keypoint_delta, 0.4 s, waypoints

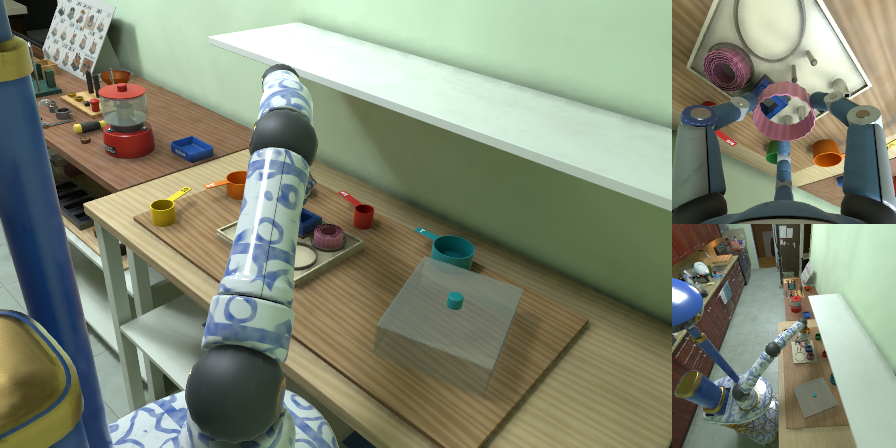R -72 593 1078, 5 100 8, -88 0 47, 67, tips 0 -41 146, 36 20 146, -36 20 146. Base. Camera 1585, 3 52 85, 100 -6 0

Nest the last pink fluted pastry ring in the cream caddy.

R584528485483498483539500507t500508498i489494497m511494497 B500500500
